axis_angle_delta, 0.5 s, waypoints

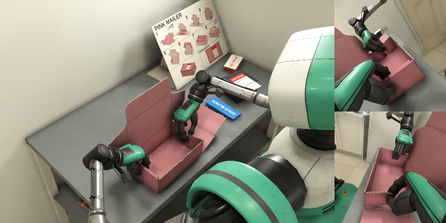R 460 -132 60, -33 13 -93, 15 99 9, 0, tips 15 44 120, 19 55 123, 5 58 123, -10 41 57, -21 41 52. L 459 93 57, 1 -19 -98, -6 98 -19, 3, tips 18 -39 122, 24 -58 124, 6 -57 124, -10 -45 57, -22 -42 51. Base. Camera -145 510 983, 55 -49 -67, -66 -75 0

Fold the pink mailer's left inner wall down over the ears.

right position: -0.1 -0.4 -1.6; rotation: -0.10 -0.96 -0.24 2.3; thumb: 0.6 3.1 -1.9; index: 0.1 -1.7 -0.8; middle: 0.0 -1.9 -1.0; ring: 0.0 0.1 -0.1; little: 0.0 0.0 -0.1
left position: -0.1 0.0 -0.6; rotation: 0.10 0.98 0.18 1.2; gripper: 0.0; thumb: 0.4 -3.8 -2.3; index: -0.3 1.6 -0.7; middle: -0.1 1.7 -1.0; ring: 0.0 0.1 -0.1; little: 0.1 0.1 0.0
base: 0.0 0.0 0.0
